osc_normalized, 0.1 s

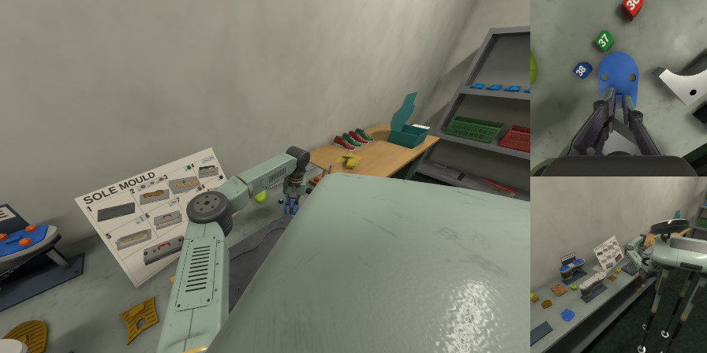R 388 -623 825, 0 0 -100, -95 -33 0, 11. Base. Head -60 34. Camera 201 -77 1367, 42 -72 -56, -86 -51 0

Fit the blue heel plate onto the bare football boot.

[-0.001, 0.003, 0.119, -0.012, 0.002, 0.013, 1.00, 0.000, 0.000, 0.000, 0.000, 0.000]
